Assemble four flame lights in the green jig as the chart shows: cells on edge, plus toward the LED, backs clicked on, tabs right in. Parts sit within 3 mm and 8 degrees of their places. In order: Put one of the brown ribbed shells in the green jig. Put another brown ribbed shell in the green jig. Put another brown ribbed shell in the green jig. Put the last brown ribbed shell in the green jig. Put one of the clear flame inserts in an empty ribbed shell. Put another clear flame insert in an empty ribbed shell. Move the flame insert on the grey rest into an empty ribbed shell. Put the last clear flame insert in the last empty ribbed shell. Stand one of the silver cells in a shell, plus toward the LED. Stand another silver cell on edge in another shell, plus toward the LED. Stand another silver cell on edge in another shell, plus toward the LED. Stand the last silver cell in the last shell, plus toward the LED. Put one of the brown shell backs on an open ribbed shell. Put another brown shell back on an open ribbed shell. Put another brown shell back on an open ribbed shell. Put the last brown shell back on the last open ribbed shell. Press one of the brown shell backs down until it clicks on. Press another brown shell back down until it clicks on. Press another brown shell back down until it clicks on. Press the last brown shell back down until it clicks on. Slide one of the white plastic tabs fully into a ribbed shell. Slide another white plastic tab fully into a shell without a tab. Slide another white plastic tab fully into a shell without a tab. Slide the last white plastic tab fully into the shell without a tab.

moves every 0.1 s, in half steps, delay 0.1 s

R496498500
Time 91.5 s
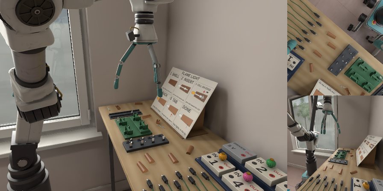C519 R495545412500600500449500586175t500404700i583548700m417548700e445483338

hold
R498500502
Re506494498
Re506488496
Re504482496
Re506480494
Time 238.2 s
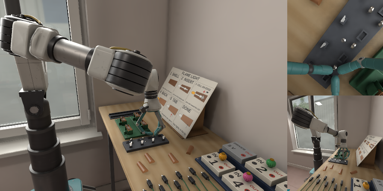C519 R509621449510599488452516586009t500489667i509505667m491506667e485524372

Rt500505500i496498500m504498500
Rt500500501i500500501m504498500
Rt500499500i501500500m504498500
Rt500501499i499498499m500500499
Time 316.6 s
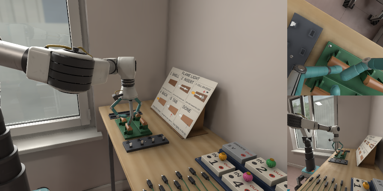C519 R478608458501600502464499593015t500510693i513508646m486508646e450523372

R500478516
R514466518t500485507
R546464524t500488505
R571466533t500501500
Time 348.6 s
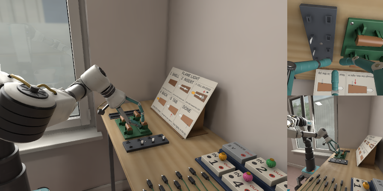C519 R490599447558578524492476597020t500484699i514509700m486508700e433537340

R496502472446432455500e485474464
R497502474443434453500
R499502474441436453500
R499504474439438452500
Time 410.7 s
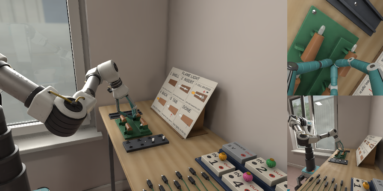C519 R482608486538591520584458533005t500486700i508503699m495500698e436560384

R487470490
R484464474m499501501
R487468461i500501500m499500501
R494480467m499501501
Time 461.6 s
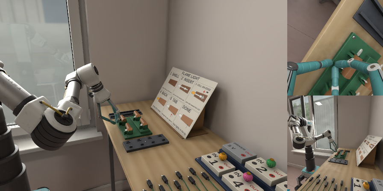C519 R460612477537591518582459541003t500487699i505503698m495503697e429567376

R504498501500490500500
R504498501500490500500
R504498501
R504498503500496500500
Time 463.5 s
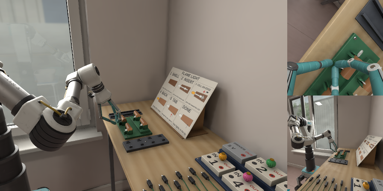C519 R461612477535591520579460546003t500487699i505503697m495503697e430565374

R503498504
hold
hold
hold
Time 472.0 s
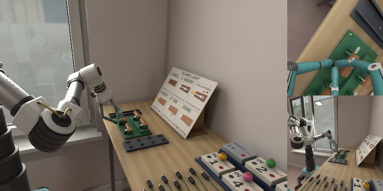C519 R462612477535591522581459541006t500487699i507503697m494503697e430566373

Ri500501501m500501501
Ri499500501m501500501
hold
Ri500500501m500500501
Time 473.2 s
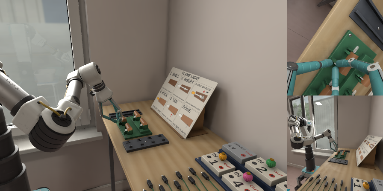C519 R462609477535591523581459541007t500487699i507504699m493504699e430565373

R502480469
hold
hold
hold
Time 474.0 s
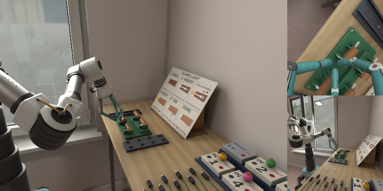C519 R462604474530593521580464548013t500486699i511506699m489506699e432562371

R502480558474440532500i501500500
R502486564477434537500
R503492566481432539500
R503496566485430540500
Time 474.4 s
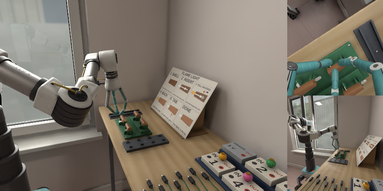C519 R461602483505599512562487578014t500486699i512507699m488506699e441553385

R502504562489432542500
R502512558495438539500
R500518548498450533500
R498520534501464524500
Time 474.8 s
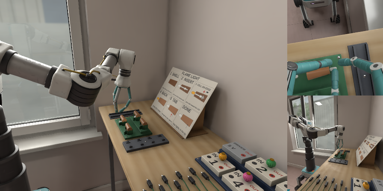C519 R460603494477597503528504596014t500486699i512507699m488506699e444544404

R498514518502480514500
hold
R498500502500498500500
hold
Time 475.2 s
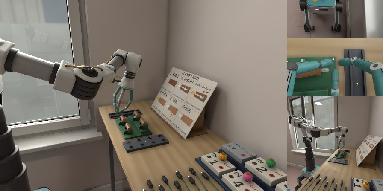C519 R460606497468595500515505599014t500486699i512507699m488506699e443542414

hold
R498514498
R499530496
R499538496
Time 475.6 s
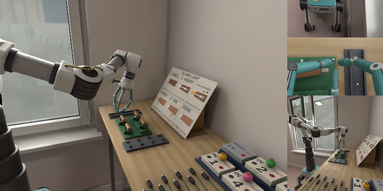C519 R460607497469595499515505599014t500486699i512507699m488506699e443542414

R501528496
R499516496
R499506494
hold
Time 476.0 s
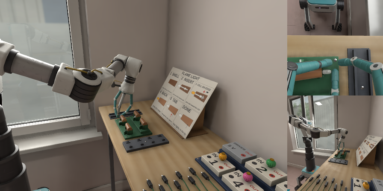C519 R460612496469595499515506599014t500486699i512507699m488506699e442544413

hold
hold
R500498498
hold
hold
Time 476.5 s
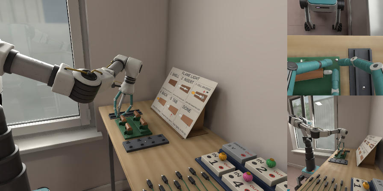C519 R460612495469595499515505599014t500486699i512507699m488507699e442545413

R498498498
hold
hold
hold
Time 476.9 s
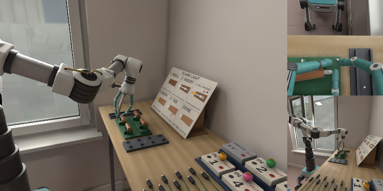C519 R461612495469595500515505599014t500486699i512507699m488507699e442545412

R497492504
R495484509
R495468509
R495460507
R497466504
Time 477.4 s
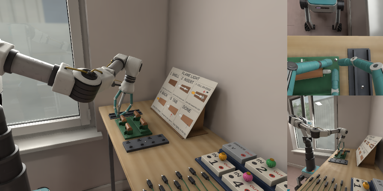C519 R460610496469595499515505599014t500486699i512507699m488506699e442544413

hold
hold
hold
hold
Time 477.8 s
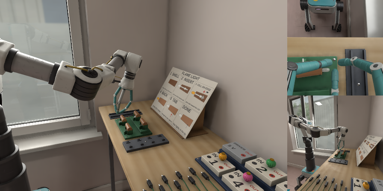C519 R460606496469595499515506599014t500486699i512507699m488506699e443542413

R498486498503510496500t500499500i501501500m499501500
R499476496507522493500
R503474490515540490500
R506482485521554489500
R508500485525562489500
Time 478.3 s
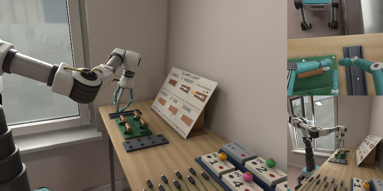C519 R461603496473596506526501596017t500485699i513507699m487507699e443544407

R506516487527562492500e479552400
R503528490524548495500
R501532494516534498500
R500524498508518499500
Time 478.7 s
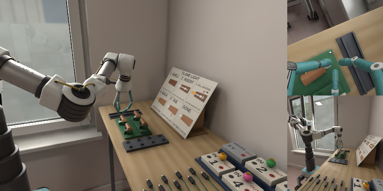C519 R463605495484595529558485580017t500485699i513508699m487507699e441553390

R500514500504508499500
hold
hold
hold
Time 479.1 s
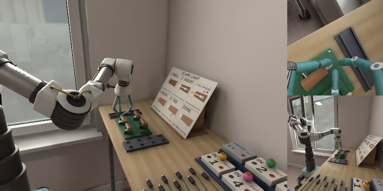C519 R464608495487593533564482575017t500485699i513508699m487507699e438556387

R496512501
R496524499
R496524499
hold
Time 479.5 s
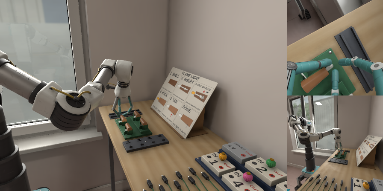C519 R464610495487593534564482575017t500485699i513508699m487507699e438557386

hold
hold
Rt500501500i499499500m501500500
hold
hold
Rt500501500m501499500
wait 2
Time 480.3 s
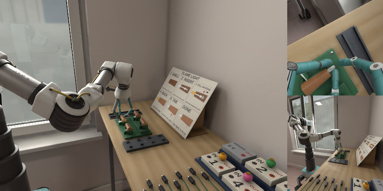C519 R464612494487593534564482575015t500486699i512507699m488507699e437557386

Rt500501500m501499500
hold
hold
Rt500501500m501500500
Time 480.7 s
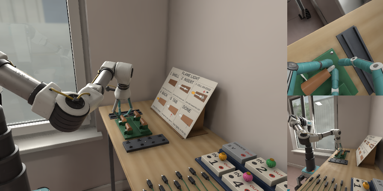C519 R464612494487593534564482575013t500488699i512507699m489506699e437557386

hold
hold
Rm501499500
Rt500501500
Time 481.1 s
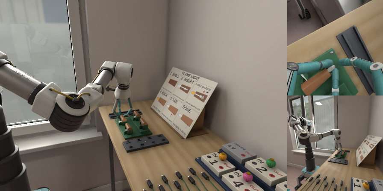C519 R464612494487593534564482575012t500488699i512507699m490506699e437557386

R496498503
R497498504
hold
hold
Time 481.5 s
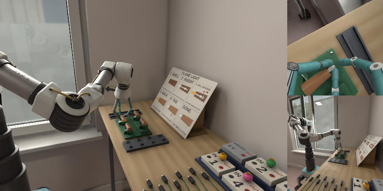C519 R463612495487593534564482575012t500489699i512507699m490506700e437557386

hold
Rt500499500m498500500
Rm499500500
Rm499500500
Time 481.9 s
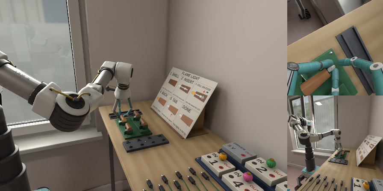C519 R463612495487593534564482575012t500488700i512507699m490506700e437557387

Rt500499500m499501500
hold
Rt500499500m499501500
Rt500499500m499501500
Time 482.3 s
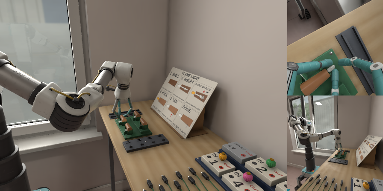C519 R463612495487593534564482575014t500487700i512507699m488507700e437557387

Rt500499500
Rt500499500
Rt500499500
Rt500499500
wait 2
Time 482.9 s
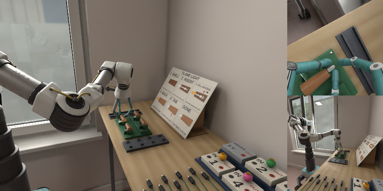C519 R463612495487593534564482575016t500485700i512507699m487508700e437557387

R498484500
R498472500
R498472500
hold
hold
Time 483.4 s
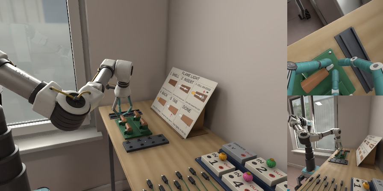C519 R464609495487593534564482575017t500485700i512507699m487508700e438556387

hold
R497480496498502498500
R495466491497508494500
R491458475492518487500
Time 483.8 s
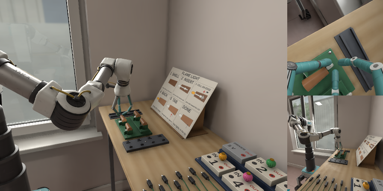C519 R464607494488594533564482575017t500485700i512507699m487508700e438556386

R486464455489530479500
R482476440486542470500
R479490432487548465500
R479502430491550463500
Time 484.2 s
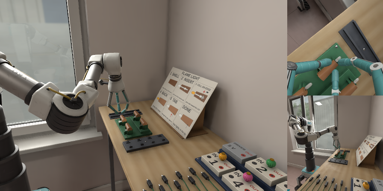C519 R463602486507596528574477563017t500485700i512507699m487508700e438556381

R481512434493548463500
R485518447496538468500
R487522463499528476500
R491516479
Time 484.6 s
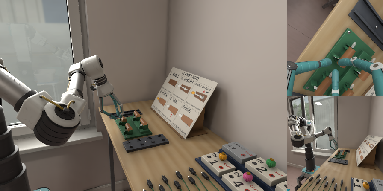C519 R462604474533593519582462543017t500485700i512507699m487508700e433561374

hold
R498502498
hold
hold
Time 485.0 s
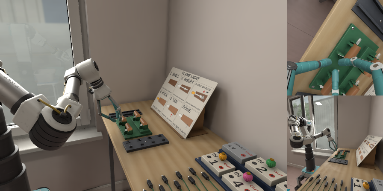C519 R462606472537591518583459539017t500485700i512507699m487508700e431563372

hold
hold
Ri498499500m502499500
hold
Rm502499500
Rm502498500
hold
Rm501499500
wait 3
R492506517500498498500
R490516530499496496500
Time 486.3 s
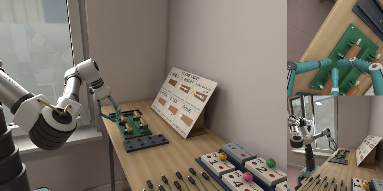C519 R462606472537591518583459539012t500485700i510506699m490505700e431563372

R492524531499494496500
R499524522
R504520512
R505516505
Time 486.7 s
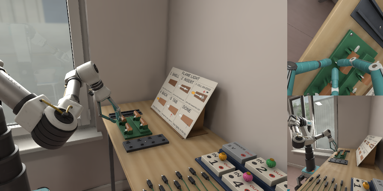C519 R461609477538591518581458541012t500485700i510506699m490505700e430565375

R503510504
hold
hold
hold
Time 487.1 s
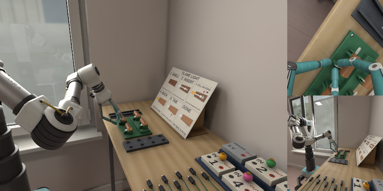C519 R462612478538591519581458541012t500485700i510506699m490505700e430566375

Rt500502500i496498499m504498499
hold
Ri496498499m504498499
Ri496498499m504498499
Ri496498498m504498498
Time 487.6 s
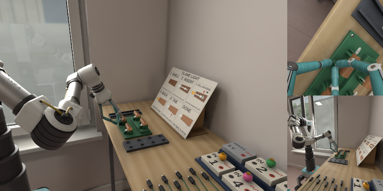C519 R462612478538591519581458541006t500487700i506504698m494503699e430566375

Ri496498498
Rm504499498
hold
hold
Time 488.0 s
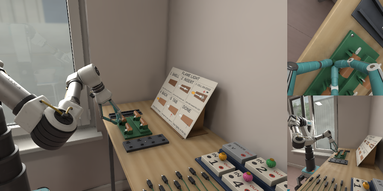C519 R462612478538591519581458541004t500487700i505502697m495502698e430566375

R498498502500502500500m503500499
R498498502500506500500
hold
R498496502500508500500
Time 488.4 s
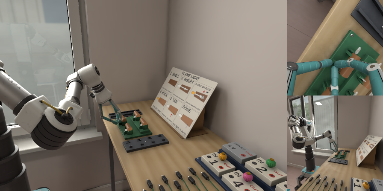C519 R462612478538591518582458540004t500487700i505502697m495502698e430566376

R498496502e504498503
R499498504500508500500e504498503
hold
R496498503500506500500
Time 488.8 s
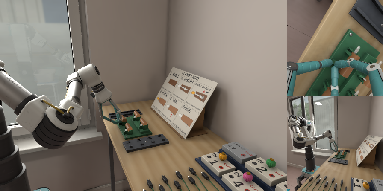C519 R462612478539591517583458536004t500487700i505502697m495502698e430566377

hold
R496498503500504500500
R498498502
hold
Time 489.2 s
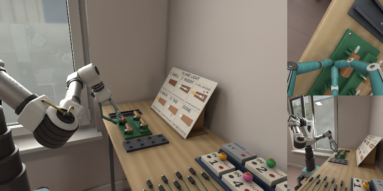C519 R462612478539591516584458534004t500487700i505502697m495502698e430566378

hold
R500498502
R504498503
R506496503
R506496503
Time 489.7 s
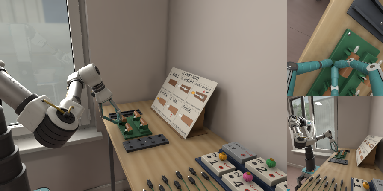C519 R463612478539591516584458534004t500487700i505502697m495502698e430566378

hold
R500498502
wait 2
R496498501
R492498499
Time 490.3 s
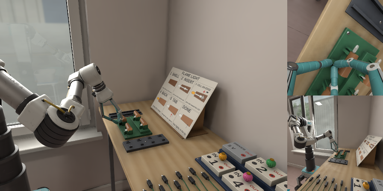C519 R463612478539591516584458534003t500487700i505501697m495501698e430566379

R492498499502500500500
R494500499502502500500
R496498501504502499500
R498498500504502499500
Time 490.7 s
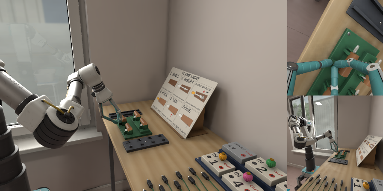C519 R463612478539591516584458533003t500487700i505501697m495502698e430566378

R498498500504502501500
hold
R496498501502502502500
R496498501504504499500
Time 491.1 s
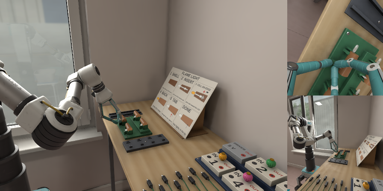C519 R463612478539591518585458531003t500487700i505502697m495502698e429567377

R496498501504504499500
R498498500504504501500
hold
R498498502502502502500
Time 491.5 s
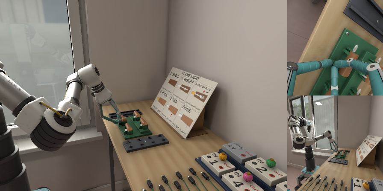C519 R462612478539590519586457529003t500487700i505502697m495502698e429567376

hold
hold
R498498500
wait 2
R500498502
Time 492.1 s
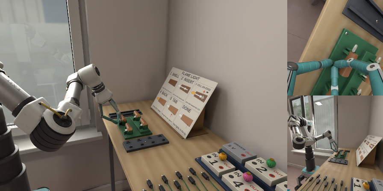C519 R462612478538590520586458527003t500487700i505502697m495502698e428568376

R502498502
R504498501
R504498501
hold
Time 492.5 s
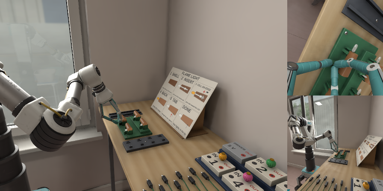C519 R463612478538590519586458527003t500487700i505501697m495501698e429567376

hold
hold
R496498501
R494498501
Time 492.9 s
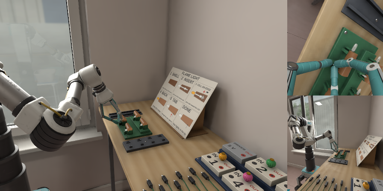C519 R463612478538590520586458527003t500487700i505501697m495501698e429567376

R492498501
R494498501500502500500
R494498501
R496498503500504500500
